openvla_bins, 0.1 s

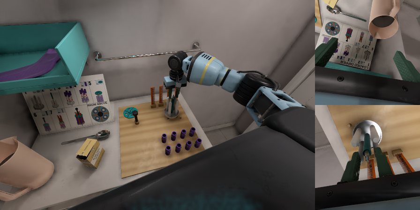R 91 -52 697, -1 70 71, -97 16 -17, 30. L -449 73 225, -16 36 92, -93 26 -26, 110. Base. Camera 642, 0 -70 -71

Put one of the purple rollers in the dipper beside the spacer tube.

125 137 121 128 120 120 106 128 128 128 128 128 128 255 128 128 128
